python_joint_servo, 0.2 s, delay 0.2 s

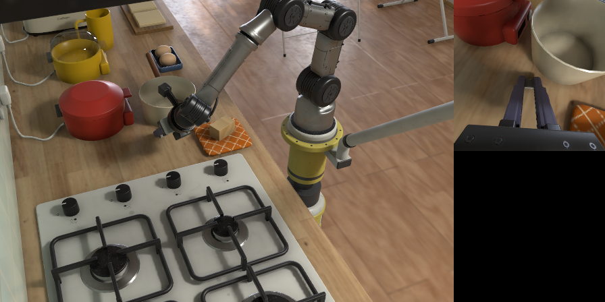R joints -13 -6 65 75 125 -60 123, 418 -75 18, 19 -68 -71, -96 -26 0, 15. Camera 644 949 849, -28 -70 -66, -93 37 1
arm.servo_j([-0.230, -0.110, 1.132, 1.305, 2.184, -1.040, 2.141])
arm.gripper.move(0.015)

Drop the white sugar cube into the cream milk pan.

arm.servo_j([-0.232, -0.182, 1.053, 1.288, 2.254, -1.142, 1.992])
arm.gripper.move(0.012)
